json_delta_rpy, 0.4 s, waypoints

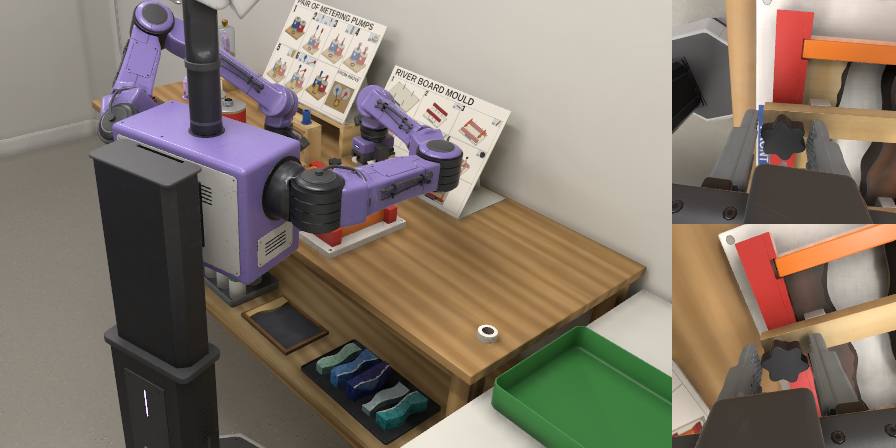R 542 -83 95, 0 0 -100, -92 39 0, 44. L 405 103 94, 0 0 -100, 92 -39 0, 44. Base. Camera -906 -912 958, 72 46 -51, 56 -83 4

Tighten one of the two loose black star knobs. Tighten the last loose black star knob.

{"right": {"position": {"x": 0.0, "y": -0.1, "z": -0.2}, "rotation": {"roll": 0.0, "pitch": -0.1, "yaw": -4.5}, "grip": 0.00}, "left": {"position": {"x": -0.2, "y": 0.9, "z": -0.1}, "rotation": {"roll": 0.1, "pitch": -0.4, "yaw": -4.0}, "grip": 0.00}}
